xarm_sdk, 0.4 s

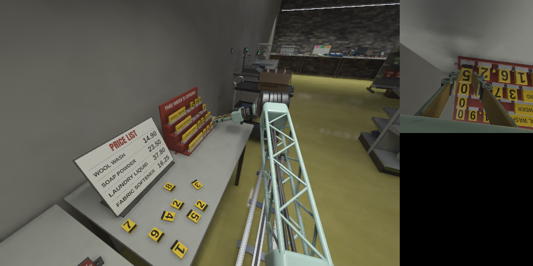R 1112 -431 73, 69 58 -43, -64 77 1, 37. Base. Head -23 32. Camera 62 175 689, 78 -33 -53, -39 -92 0
arm.set_servo_cartesian([1112.4, -431.0, 72.6, 178.3, 64.2, -141.8])
arm.set_gripper_position(181)
base.move(0.0, 0.0, 0.0)
head.move(-23.1, 31.9)

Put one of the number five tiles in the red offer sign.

arm.set_servo_cartesian([1112.9, -431.2, 57.8, 178.4, 64.3, -141.8])
arm.set_gripper_position(172)
